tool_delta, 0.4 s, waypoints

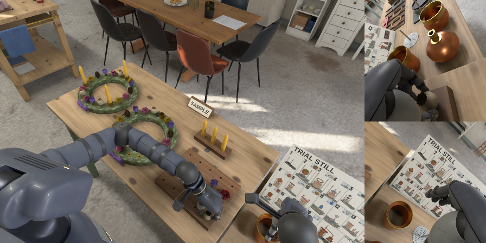R 297 653 226, 0 100 0, 65 0 76, 96, tips 15 -12 123, 21 106 124, 4 106 125, -13 107 122, -28 104 102. L 126 837 309, 0 100 0, -89 0 45, 16, tips 15 -25 124, 16 -68 125, 6 -44 72, -10 -40 64, -21 -39 58. Base. Camera 869, 3 73 68, 100 -4 0

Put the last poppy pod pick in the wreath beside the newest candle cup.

R500500500 L499502462500500500485t501492499i501507499m500500495r500500495l501499497 B500500500
